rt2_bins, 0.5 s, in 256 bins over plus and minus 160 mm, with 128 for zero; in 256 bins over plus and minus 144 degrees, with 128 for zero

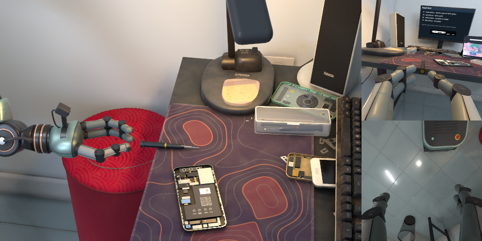R 433 -237 64, 0 0 -100, 0 100 0, 126, tips 0 -75 146, 12 74 147, -12 74 147. L 322 545 14, 63 78 1, 78 -63 5, 24, tips 0 21 146, 12 -20 147, -12 -20 147. Camera 1127 124 826, -63 44 -65, 58 81 -1

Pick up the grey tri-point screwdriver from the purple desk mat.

0 128 128 128 128 128 128 0 128 128 128 128 128 128 128 128 128 133 130 125 129 130 127 208 128 128 128 128 128 128 128 128 128
